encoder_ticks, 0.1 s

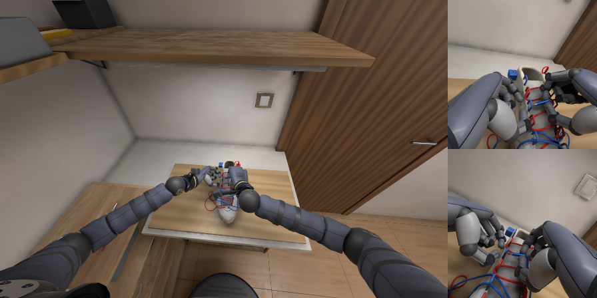R joints 36 25 -73 106 -15 -62 86, 532 16 979, 39 28 -88, 91 4 42, 0, tips 17 36 106, 19 53 108, 7 44 67, -10 41 59, -22 41 53. L joints 22 38 -48 100 42 -27 67, 528 52 964, 3 -80 -59, -100 -6 3, 4, tips 17 -33 106, 18 -61 108, 6 -43 74, -10 -40 66, -22 -39 59. Torso joints 845. Base. Camera 131 6 1560, 71 6 -70, 8 -100 0
2463,2337,1212,3259,1873,1345,3023,0,17,36,106,19,53,108,7,44,67,-10,41,59,-22,41,53,2298,2476,1500,3186,2524,1740,2807,4,17,-33,106,18,-61,108,6,-43,74,-10,-40,66,-22,-39,59,845,0,0,2048

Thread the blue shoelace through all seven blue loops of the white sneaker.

2460,2336,1215,3259,1870,1346,3029,0,17,38,105,20,50,107,7,44,67,-10,41,59,-21,40,54,2297,2476,1500,3187,2522,1739,2808,4,17,-33,106,18,-60,107,6,-43,74,-10,-40,66,-21,-39,59,845,0,0,2048
